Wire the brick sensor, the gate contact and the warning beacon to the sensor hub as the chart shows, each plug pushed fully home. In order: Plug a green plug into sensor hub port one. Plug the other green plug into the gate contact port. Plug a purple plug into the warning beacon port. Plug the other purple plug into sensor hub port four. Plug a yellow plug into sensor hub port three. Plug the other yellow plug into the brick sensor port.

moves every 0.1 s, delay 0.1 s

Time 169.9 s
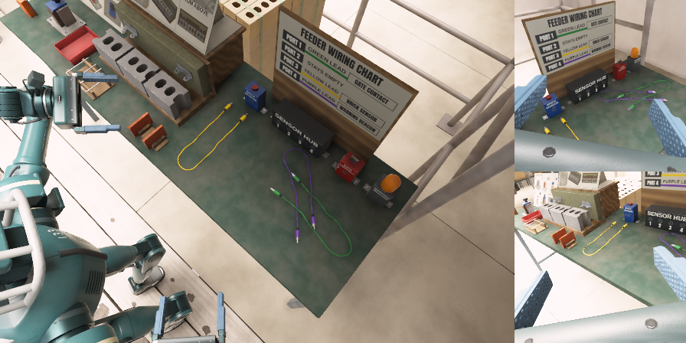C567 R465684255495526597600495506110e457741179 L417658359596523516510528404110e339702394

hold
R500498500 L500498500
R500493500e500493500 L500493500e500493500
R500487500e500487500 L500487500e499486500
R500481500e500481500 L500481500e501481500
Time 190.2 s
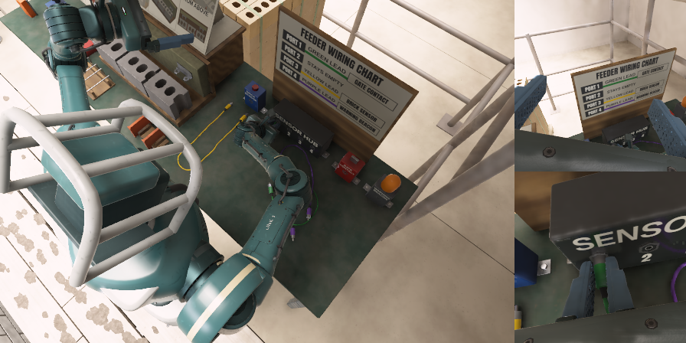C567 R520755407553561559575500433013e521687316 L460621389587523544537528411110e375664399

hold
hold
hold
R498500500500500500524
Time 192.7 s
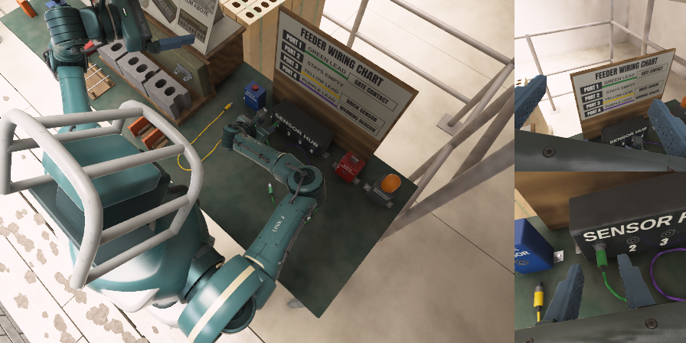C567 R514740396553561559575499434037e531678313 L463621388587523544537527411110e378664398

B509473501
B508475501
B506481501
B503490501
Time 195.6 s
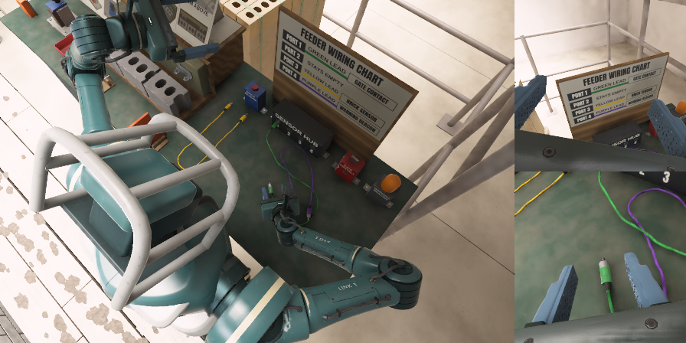C567 R515752342487557581599498517050e574682261 L473621383587523544538528412110e388664393

R498521507499501501500
R498526508
R498525508
R499520506500501500500
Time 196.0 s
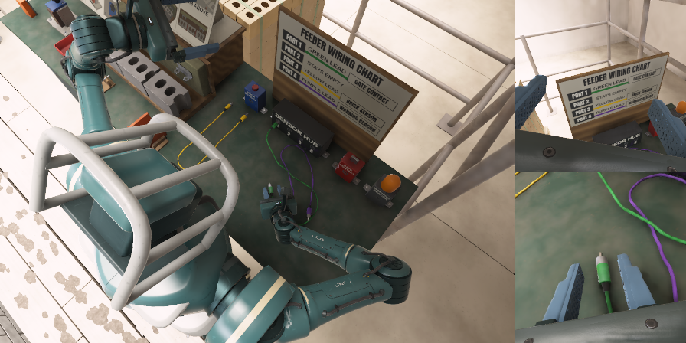C567 R514762346487558581599499516038e571690264 L473621383587523544538528412110e388664393

R499513504
R500509502
hold
R500502500
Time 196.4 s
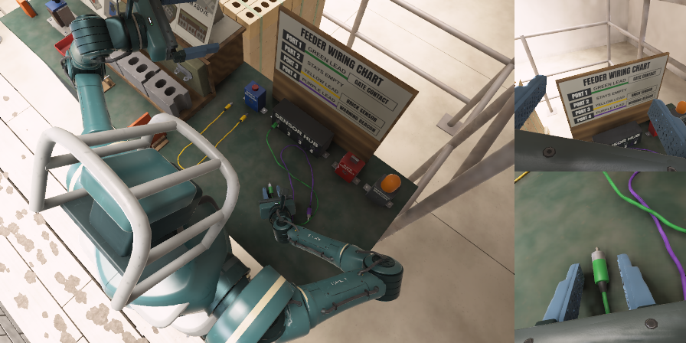C567 R514766347488558581599499515038e570693265 L473621383587523544538528412110e388664393

hold
R500500500500500500462
hold
hold
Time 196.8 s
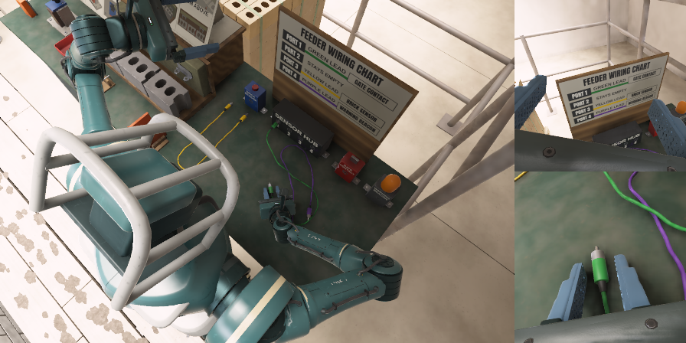C567 R514766347488558581599499515023e570693265 L473621383587523544538528412110e388664393

hold
hold
hold
hold
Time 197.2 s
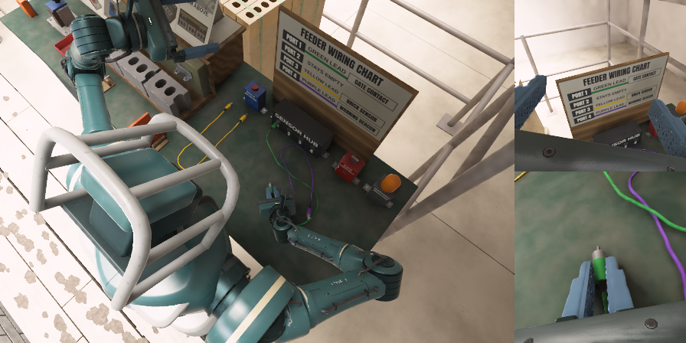C567 R514766347488558581599499515013e570693265 L473621383587523544538528412110e388664393

hold
hold
hold
hold
